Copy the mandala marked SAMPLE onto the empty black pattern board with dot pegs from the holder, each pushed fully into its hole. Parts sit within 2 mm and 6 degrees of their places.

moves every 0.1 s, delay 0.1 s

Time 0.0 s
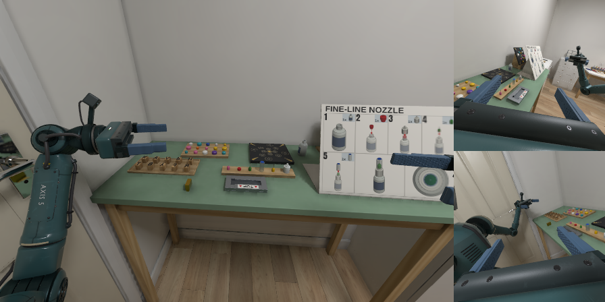C527 R574541306405507531532512594110e614598247 L465545349595507530530502405110e412601288

hold
B504498501
B513494502
B526488504
B539483506
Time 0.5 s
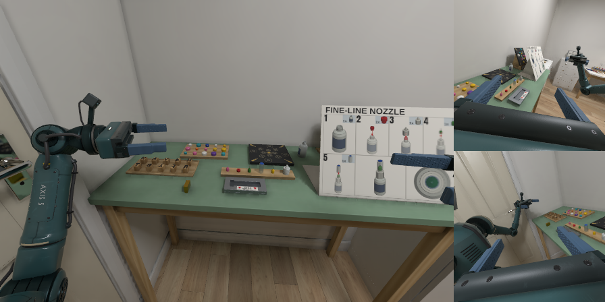C527 R574541306405507531532511594110e614598246 L465545350595507530530502405110e412601288

B548479508
B553476508
B555475508
B553476508
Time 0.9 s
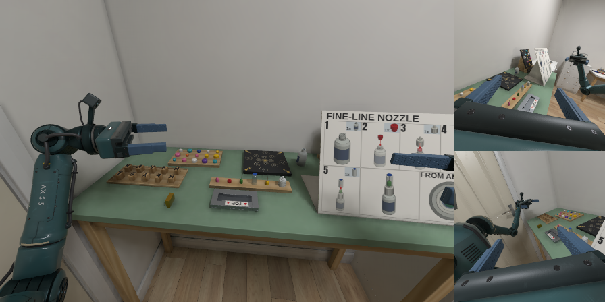C527 R574541306405507531532512594110e613598244 L465545349595507530530502405110e411601286

B548479508
B539483507
B527488505
B514493502
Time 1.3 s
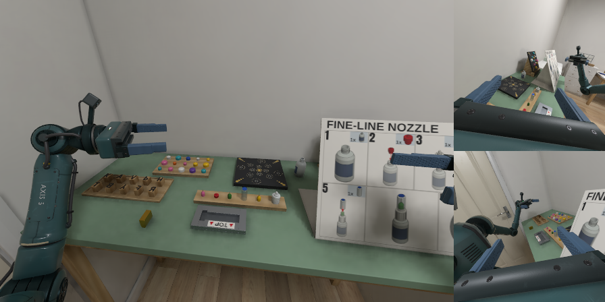C528 R574542306405507531532512594110e613598245 L465545349595507530530502404110e411600287

hold
hold
hold
hold
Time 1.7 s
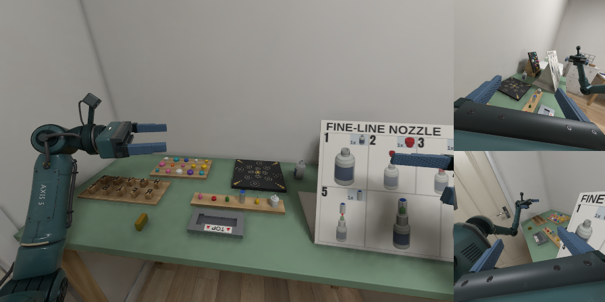C527 R574541306405507531532512594110e615598247 L465545349595507530530502404110e413601289

hold
hold
L501495499499498502460
L502491497497497504460
L503492495495495506460
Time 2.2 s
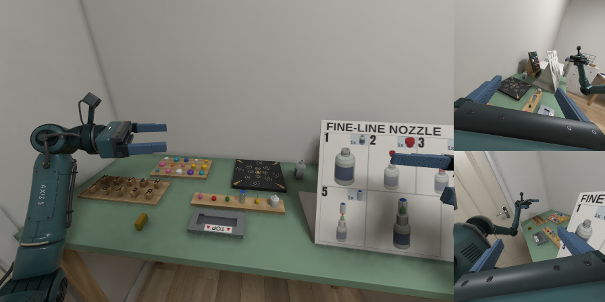C527 R574541306405507531532512594110e614598247 L465544349595508531531502405106e412600289

L503497495493493507460
L504500494491491509460
L505502495490491510460
L505504496491491511460
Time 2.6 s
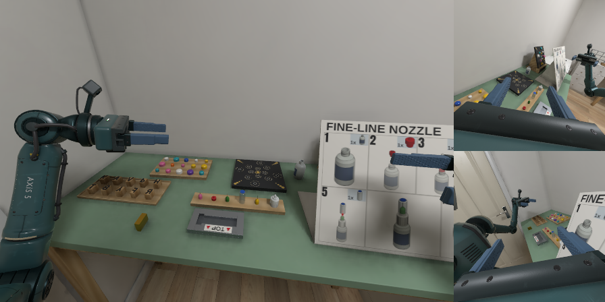C527 R574541306405507531532512594110e614598247 L467542347590522538540496408070e406594290

L504507497491490511463
L503509500491489511500
L502510502491490511500
L502511505491490511500e497482510
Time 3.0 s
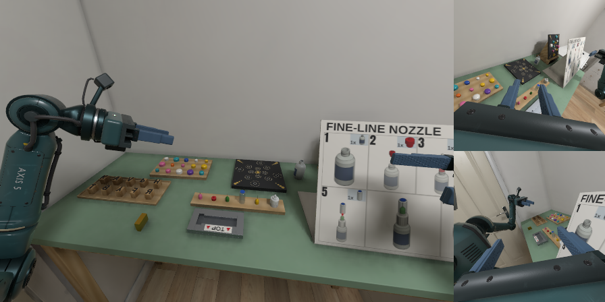C527 R574541306405507531532512594110e614598247 L469545346578542546554491416034e400586291

L501513509491489511500e501484512
L499516514492488511500
L498518519493488510500
L496522528494488510500
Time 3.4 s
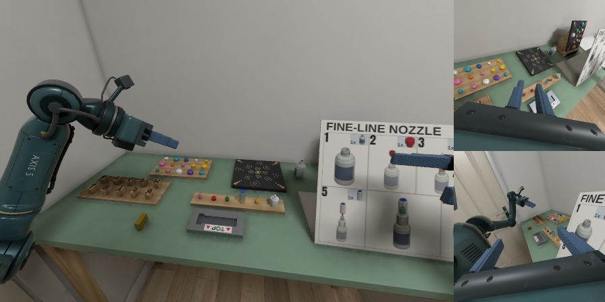C527 R574541306405507531532512594110e614598247 L469551350562560551568491428024e400578296

L494526536495489509500
L492526541497490507500
L491525543499491505500
L491525544501493503500
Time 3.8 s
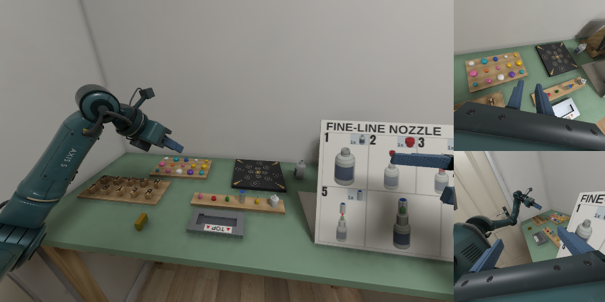C527 R574541306405507531532512594110e614598247 L467561364544571555580496441024e403576300

L490524544502494502500
L489524544503496500500
L489523544504497499500
L490523539504497499500
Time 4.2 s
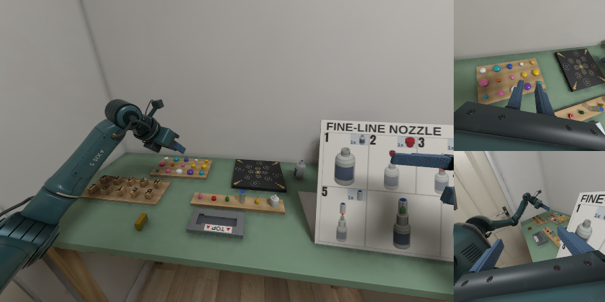C527 R574541306405507531532512594110e614598247 L463572383537571560585499448024e407577302

L492522532504497499500
L494520523503499498500
L496517514502500499500
L498510507
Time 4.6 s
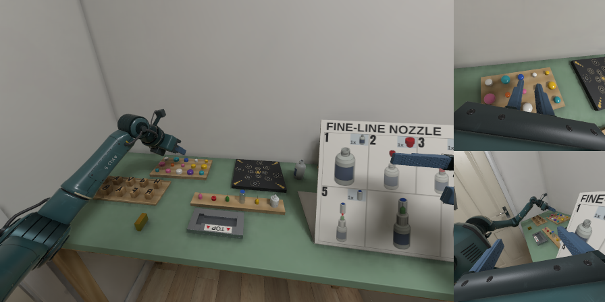C527 R574541306405507531532512594110e614598247 L459582397536568564587500451024e410580303

hold
L500500500501500499500
hold
L500500500
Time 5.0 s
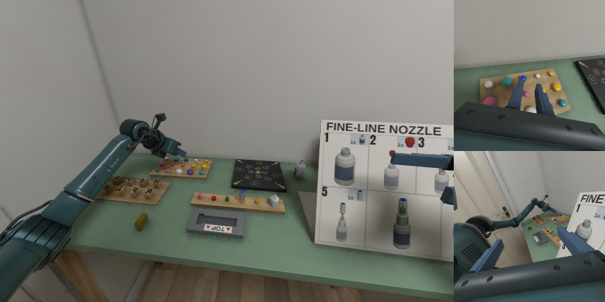C527 R574541306405507531532512594110e614598247 L459584399536567565587500451024e410581303

L501502500e503503500
L502514501e504509497
L503526501
L502525501
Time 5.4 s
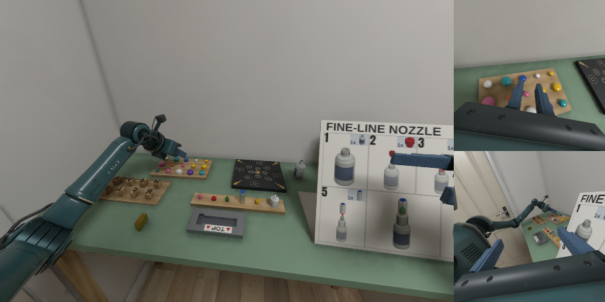C527 R574541306405507531532512594110e614598247 L459587399537567565587500451024e411583302

L500518500
L500512500
L500508500
L500504500
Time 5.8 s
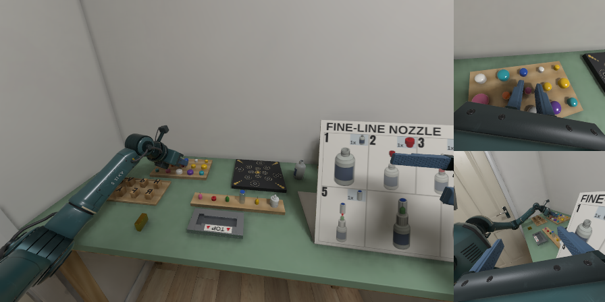C527 R574541306405507531532512594110e614598247 L460596399537567565587500451024e411586300

hold
hold
L500500500500500500476
hold
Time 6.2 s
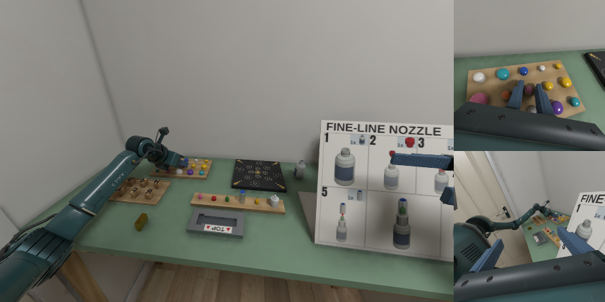C527 R574541306405507531532512594110e614598247 L460597399537567565587500451024e411587300

hold
hold
L500499500
L500494500
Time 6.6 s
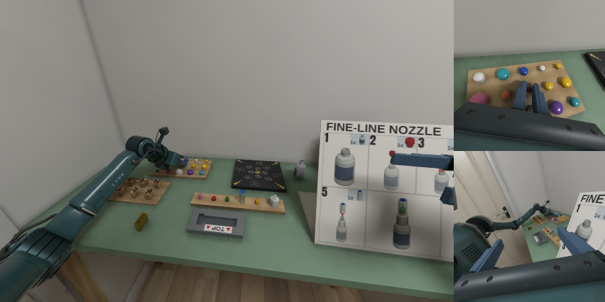C527 R574541306405507531532512594110e614598247 L460597399537567565587500451012e411587300

L501489500
L505485501
L511482503500502500500
L523482505500505500500
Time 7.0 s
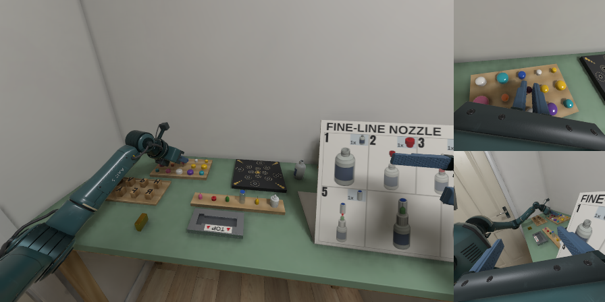C527 R574541306405507531532512594110e614598247 L462590400537567564587500450012e412584302

L535482507500508500500
L545484507500509501500
L551487505500510500500
L554490501500511500500
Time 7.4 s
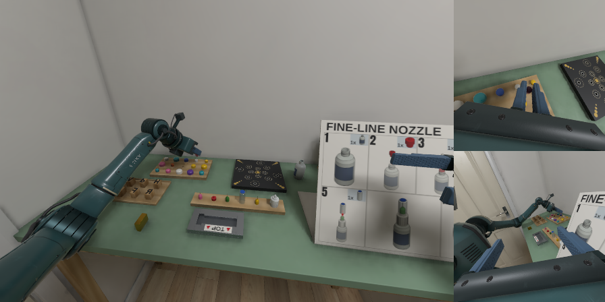C527 R574541306405507531532512594110e614598247 L478584403544567560580500440012e420580309

L556492498500511500500
L557495494500511500500
L555497490500511500500e532496507
L554499487501510500500e531499505
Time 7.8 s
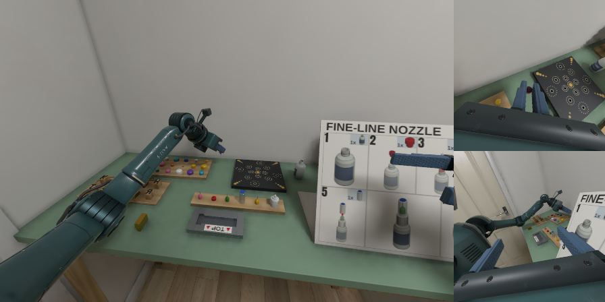C527 R574541306405507531532512594110e614598247 L502581401553567551569500428012e434575315

L554501485500510500500e531498503
L553503482500510500500
L551505480500509499500
L546509481500508499500
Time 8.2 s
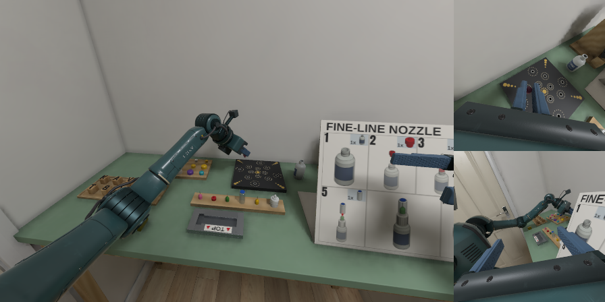C527 R574541306405507531532512594110e614598247 L525582394560567543558500418012e448574316

L539511483500507500500
L527514487500504500500
L516514491500502500500
L507510496
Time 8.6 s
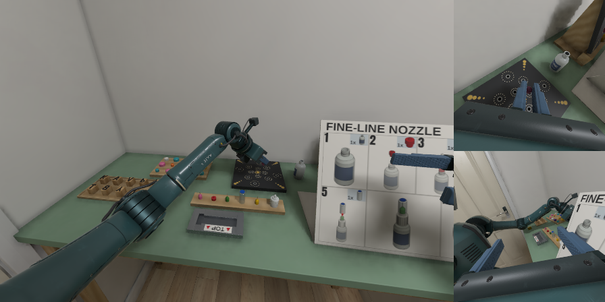C527 R574541306405507531532512594110e614598247 L540587387564567538551500414012e456576316

L502503499500501500500
hold
hold
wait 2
L500508500
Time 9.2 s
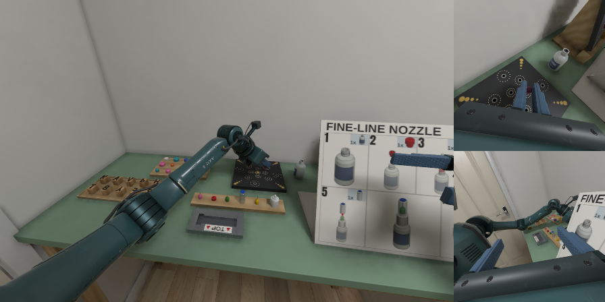C527 R574541306405507531532512594110e614598247 L541589386564567537550500413012e457577315

L501515500
L501514500
L500507500
L500504500
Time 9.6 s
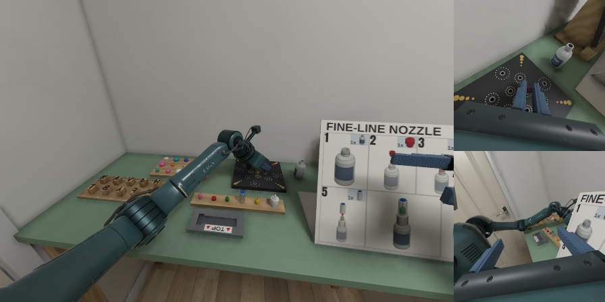C527 R574541306405507531532512594110e614598247 L542593386564567537550500413012e457579314

L500504500
L500503500
hold
hold
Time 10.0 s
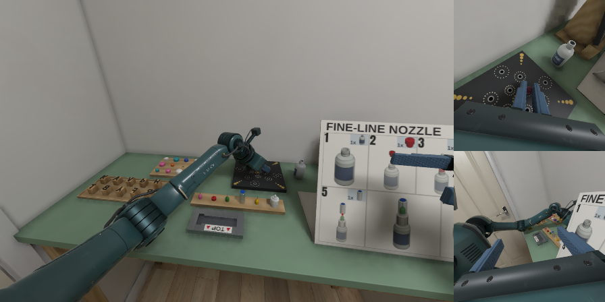C527 R574541306405507531532512594110e614598247 L542594386564567537550500413012e457579314

hold
L500503500
L500506500
L500506500
hold
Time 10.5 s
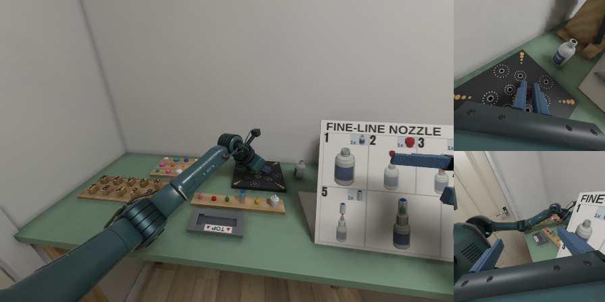C527 R574541306405507531532512594110e614598247 L542595386565567537550500413012e457580314

L500503500
L500501500499500501515
L500501500499500501508
L501499500500500500500
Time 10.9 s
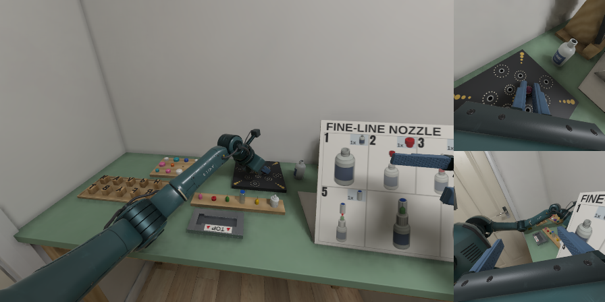C527 R574541306405507531532512594110e614598247 L541596386564567537550500413018e457580314

hold
L500499500
L500493500
L499487501
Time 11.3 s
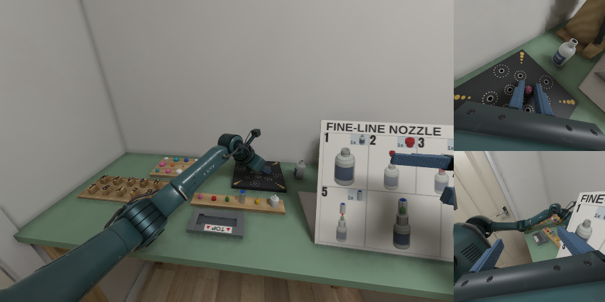C527 R574541306405507531532512594110e614598247 L542596386564567537550500413020e457580314

L498483504500499500500
L495483510500498500500
L489484518500496500500
L481486525500493500504
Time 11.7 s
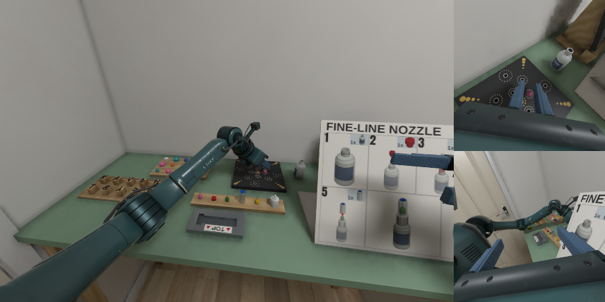C527 R574541306405507531532512594110e614598247 L541589389564567538551500414020e457576315

L470489528500492500500
L460493527500492500500e488496502
L455497522501492500500e481502501
L453500517500493500500
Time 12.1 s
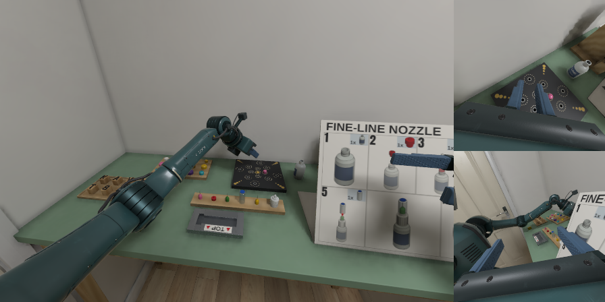C527 R574541306405507531532512594110e614598247 L528584400559567544560500420024e455571317

L451501513500493500500
L451503510500494500500
L451505507500495500500
L451505505500495500500
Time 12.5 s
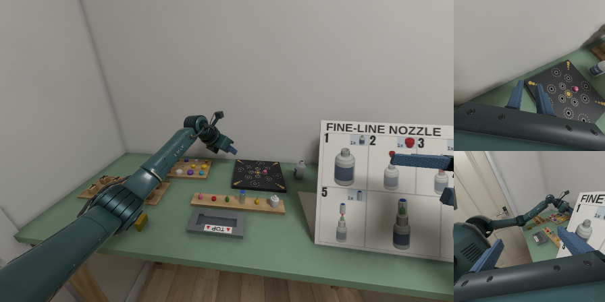C527 R574542306405507531532512594110e614598246 L507585406554567550568500426024e443573317

L456508503500495500500
L463509502500496500500
L472511501e486510493
L482511501500499500500
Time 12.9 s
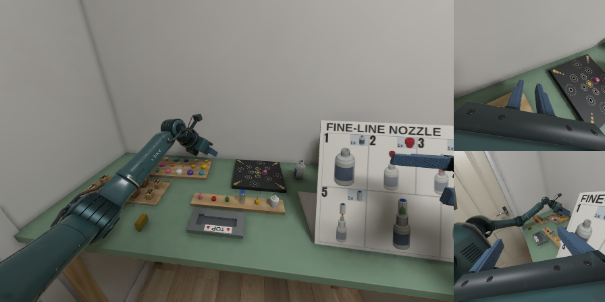C527 R574542306405507531532512594110e614598246 L488588408551567554573500431024e431576313

L491508500500499500500
hold
hold
hold
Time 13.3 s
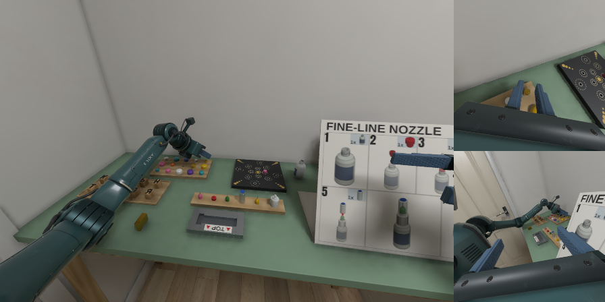C527 R574541306405507531532512594110e615598247 L483591408550567555574500432024e428579312

L500506500
L500511500
L500512500
L500508500
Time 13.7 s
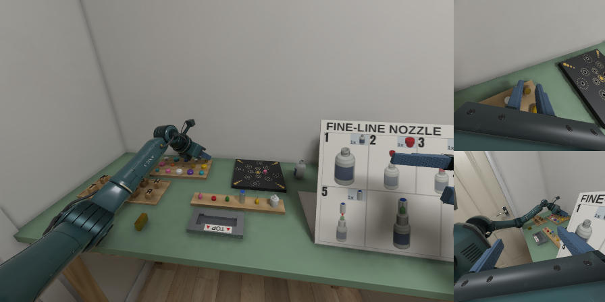C527 R574541306405507531532512594110e614598247 L483594408550567555574500432024e428580311

L500505500
hold
hold
L500500500500500500476
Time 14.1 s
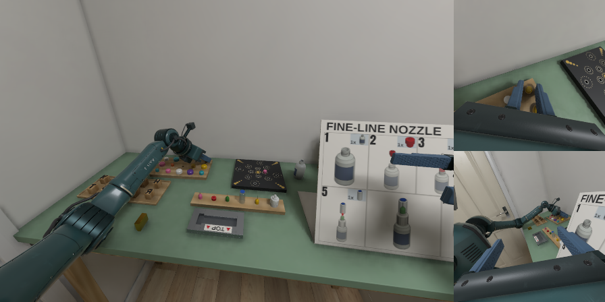C527 R574541306405507531532512594110e614598247 L483596408550567555574500432024e428581311

hold
hold
hold
L500499500
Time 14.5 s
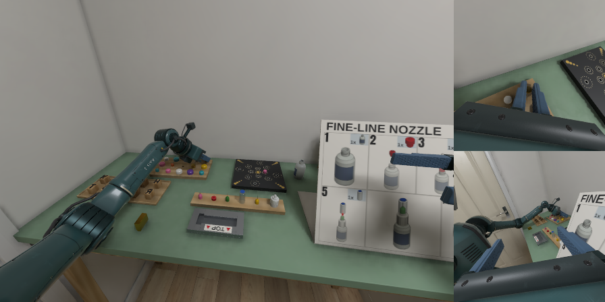C527 R574541306405507531532512594110e614598247 L483596408550567555574500432012e428581311

L500495500
L501489500
L507487500
L515487500500501500500
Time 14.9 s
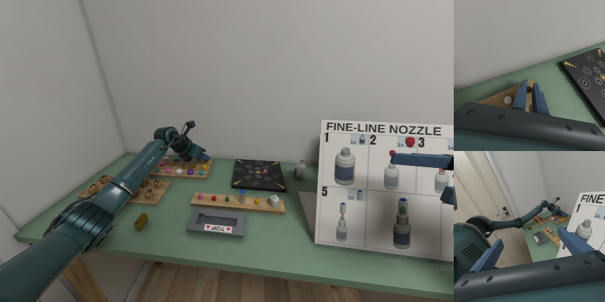C527 R574541306405507531532512594110e614598247 L483594408550567555574500432012e428580311

L525488499
L534490499500502500500
L543491498500502500500
L549492496500503500500
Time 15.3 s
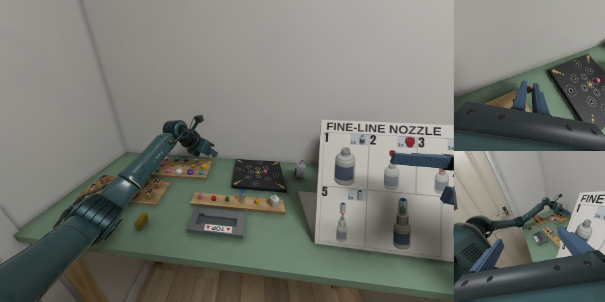C527 R574541306405507531532512594110e614598247 L493588407551567554572500431012e434576314

L551493494500503500500
L550494492500503500500
L549496489500504500500e530495501
L548498485501504500500e528499499
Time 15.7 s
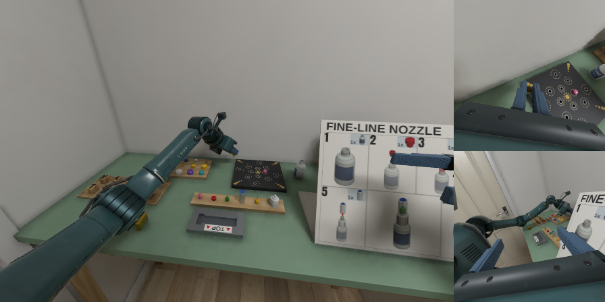C527 R574541306405507531532512594110e614598247 L515585405553567551569500428012e447572317

L541503481500504500500e520504497
L533507479500504500500
L520512483500504500500
L511514488
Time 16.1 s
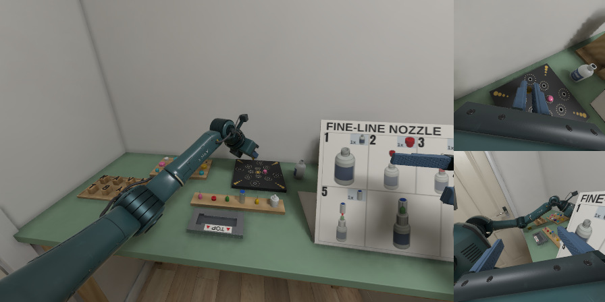C527 R574541306405507531532512594110e614598247 L533586397556567548565500424012e456573316

L504510494
hold
hold
hold
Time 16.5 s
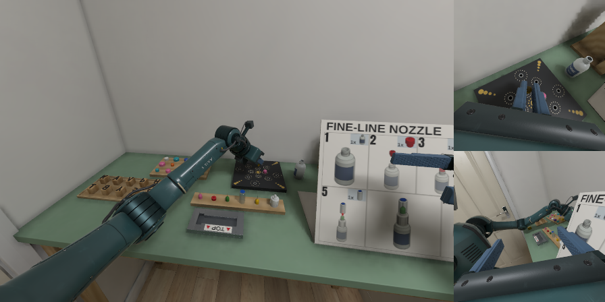C527 R574541306405507531532512594110e614598247 L536590394558567547563500422012e456576315

hold
hold
L499499500
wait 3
L500505500
L500510499
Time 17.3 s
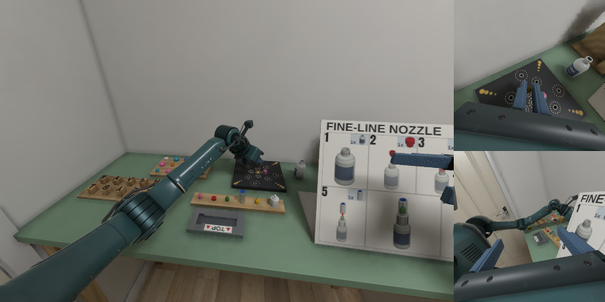C527 R574541306405507531532512594110e614598247 L535590394558567547563500422012e456576315

L500509499
L500506500
L500505500
L501505500
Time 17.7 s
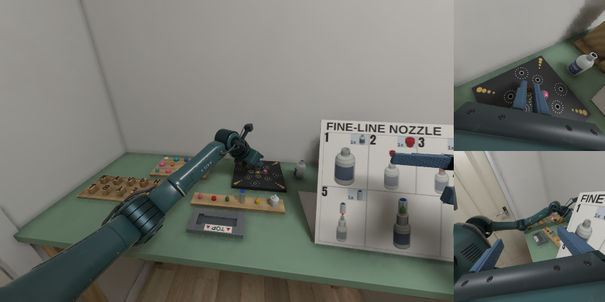C527 R574541306405507531532512594110e614598247 L535593394558567547563500422012e456578315

L500503500
hold
hold
hold
L500503500
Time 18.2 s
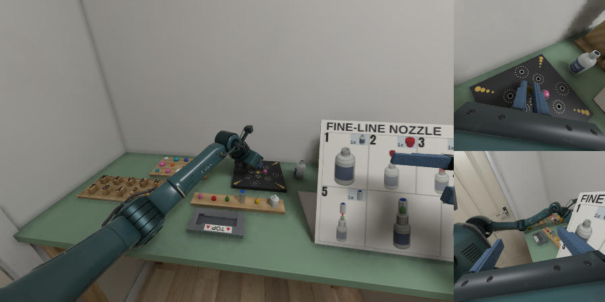C527 R574541306405507531532512594110e614598247 L536594394558567547563500422012e456579314

L500506500
L500506500
hold
L500504500
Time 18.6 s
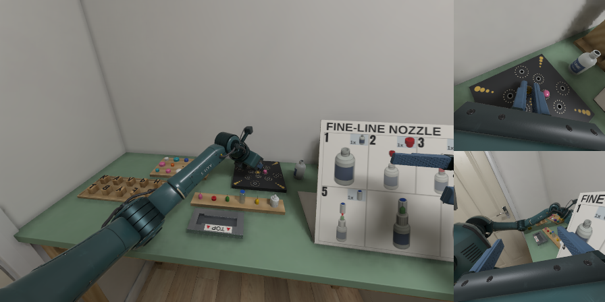C527 R574541306405507531532512594110e615598247 L536595394558566548563500422012e455579314

L500503500499500501514
L500503500499500501508
hold
hold
L500498500
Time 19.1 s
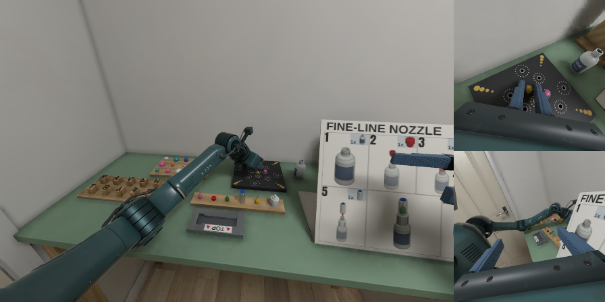C527 R574541306405507531532512594110e614598247 L536595394557567547563500422020e456579314

L500493500
L499486500
L495483502
L489483504500499500500
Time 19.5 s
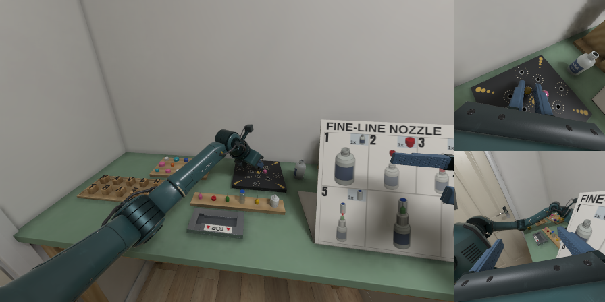C527 R574541306405507531532512594110e614598247 L535592394557567547563500422020e456578315

L478484508499497500500
L467484511499495500504
L458486513499494501500
L452489513499494502500e478497501
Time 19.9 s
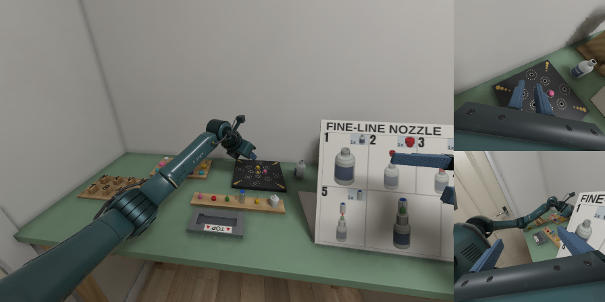C527 R574541306405507531532512594110e614598247 L526585397555568549566500425024e451574316

L449491513499493501500
L448493511498492501500
L448495509498492502500
L448495507498492502500
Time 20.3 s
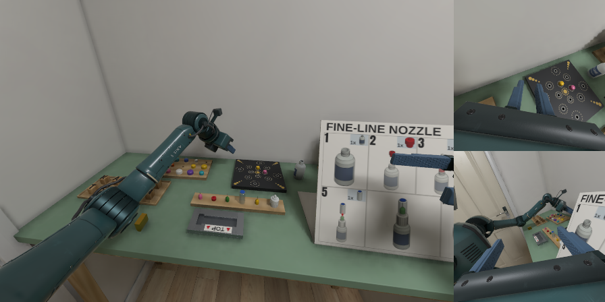C527 R574541306405507531532512594110e614598247 L504582402548570553574500433024e440574316

L447497504498492501500
L446499501498492501500
L447500498498492501500e472505490
L448501495498491501500e473506489
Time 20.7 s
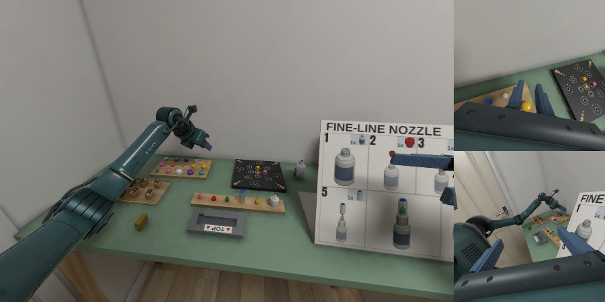C527 R574541306405507531532512594110e614598247 L481580404540572556582500442024e427573314

L447503491498491502500e470505486
L447504488498491502500e469505483
L449507485498491501500
L452510483498492501500
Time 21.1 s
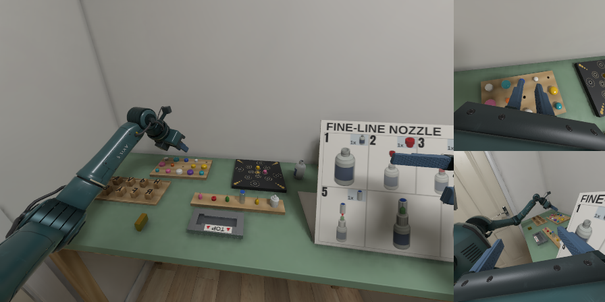C527 R574541306405507531532512594110e614598247 L458581401531574559589500454024e414576308

L458512482498492501500
L466514483498493501500
L477517488
L486517493499498500500
